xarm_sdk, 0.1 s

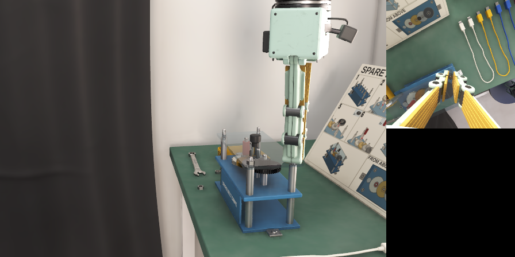R 507 -648 152, 0 0 -100, -83 56 0, 12. Base. Camera -143 -348 370, 95 -17 -25, -18 -98 0
arm.set_servo_cartesian([507.1, -647.8, 152.4, 179.7, -0.1, -124.0])
arm.set_gripper_position(58)
base.move(0.0, 0.0, 0.0)

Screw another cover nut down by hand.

arm.set_servo_cartesian([506.9, -647.9, 153.4, 180.2, 0.2, -145.0])
arm.set_gripper_position(1)
base.move(0.1, 0.0, 0.0)
